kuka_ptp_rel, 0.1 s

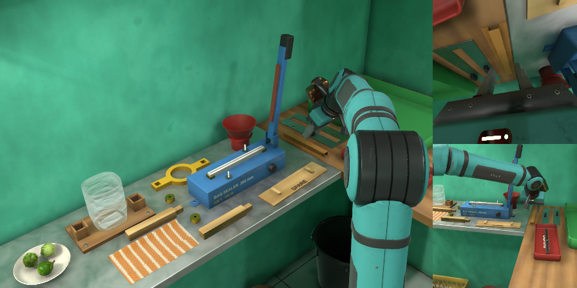R joints 69 11 95 28 53 -59, 424 -701 906, 49 -20 -85, 39 92 0, 41. Camera 29 486 1656, 45 -72 -53, -87 -49 -7

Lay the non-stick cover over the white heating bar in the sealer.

PTP_REL {A1 0.02, A2 0.03, A3 0.02, A4 0.02, A5 -0.02, A6 -0.05}
